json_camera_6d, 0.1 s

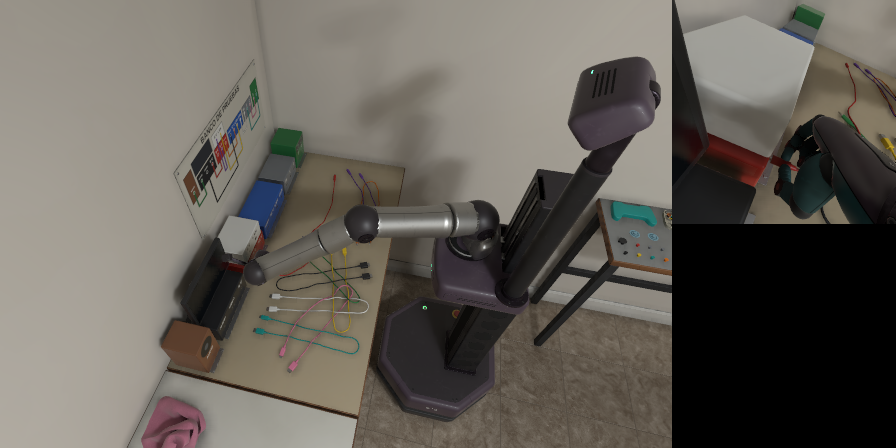R -275 161 1400, -30 54 79, 26 -75 61, 0, tips 16 37 106, 19 55 109, 7 45 63, -10 43 56, -22 42 51. Base. Camera 1220, 0 -63 -78
{"arm": {"position": [-0.275, 0.161, 1.400], "rotation": [-0.920, -0.384, -0.081, 0.259, -0.749, 0.610], "gripper": 0.000, "thumb": [0.016, 0.037, 0.106], "index": [0.019, 0.055, 0.109], "middle": [0.007, 0.045, 0.063], "ring": [-0.010, 0.043, 0.056], "little": [-0.022, 0.042, 0.051]}, "base": [0.000, 0.000, 0.000]}

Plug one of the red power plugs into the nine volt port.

{"arm": {"position": [-0.283, 0.157, 1.400], "rotation": [-0.916, -0.392, -0.080, 0.267, -0.747, 0.609], "gripper": 0.000, "thumb": [0.022, 0.065, 0.083], "index": [0.026, 0.027, 0.083], "middle": [0.007, 0.045, 0.063], "ring": [-0.010, 0.043, 0.056], "little": [-0.021, 0.042, 0.051]}, "base": [0.000, 0.000, 0.000]}
